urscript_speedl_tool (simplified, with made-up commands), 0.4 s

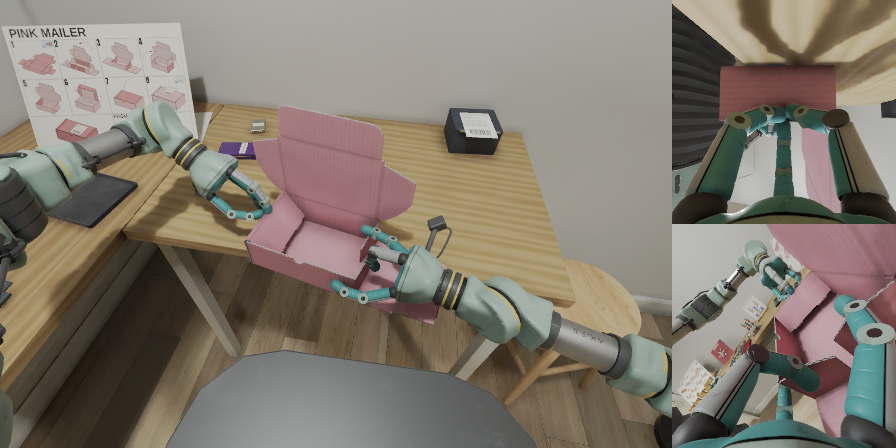R 28 449 342, -88 3 48, 11 98 14, 92, tips 0 27 98, 63 30 149, -55 33 149. L -149 472 458, 74 60 -30, 6 39 92, 6, tips 0 10 145, 4 -3 143, -15 -9 148. Base. Head 8 48. Camera 1339, 0 74 67, 100 0 0

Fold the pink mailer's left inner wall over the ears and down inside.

right: speedl(in_tool([0.000, 0.000, 0.000, 0.00, 0.00, 0.00]), a=5)
right: rq_move(82)
right: set_thumb([0.000, 0.000, 0.000])
right: set_index([0.000, 0.000, 0.000])
right: set_middle([0.000, 0.000, 0.000])
left: speedl(in_tool([0.012, 0.006, 0.012, 0.00, 0.00, 0.00]), a=5)
left: rq_move(255)
left: set_thumb([0.000, 0.007, 0.003])
left: set_index([0.010, -0.006, 0.006])
left: set_middle([-0.010, -0.004, 0.006])
set_base([0.000, 0.000, 0.000])
set_head([0.00, 0.00])
